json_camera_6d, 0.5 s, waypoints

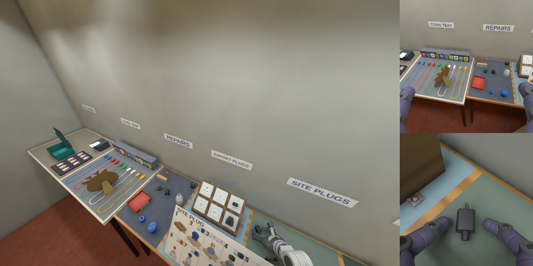R 304 499 682, -12 23 96, 98 -10 15, 40, tips 0 -29 146, 0 28 147. L -557 153 223, 24 -3 97, 96 16 -24, 126, tips 0 75 146, 0 -74 147. Base. Camera 804, 0 -84 -54
{"right": {"position": [0.304, 0.499, 0.682], "rotation": [-0.127, -0.968, 0.217, 0.984, -0.096, 0.150], "gripper": 0.040, "thumb": [0.000, -0.029, 0.146], "index": [0.000, 0.028, 0.147]}, "left": {"position": [-0.557, 0.153, 0.223], "rotation": [0.147, -0.987, -0.069, 0.959, 0.159, -0.236], "gripper": 0.126, "thumb": [0.000, 0.075, 0.146], "index": [0.000, -0.074, 0.147]}, "base": [0.000, 0.000, 0.000]}

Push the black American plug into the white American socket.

{"right": {"position": [0.303, 0.500, 0.684], "rotation": [-0.127, -0.968, 0.217, 0.984, -0.095, 0.150], "gripper": 0.022, "thumb": [0.000, -0.018, 0.146], "index": [0.000, 0.020, 0.147]}, "left": {"position": [-0.556, 0.153, 0.223], "rotation": [0.147, -0.987, -0.070, 0.959, 0.159, -0.236], "gripper": 0.126, "thumb": [0.000, 0.075, 0.146], "index": [0.000, -0.074, 0.147]}, "base": [0.000, 0.000, 0.000]}
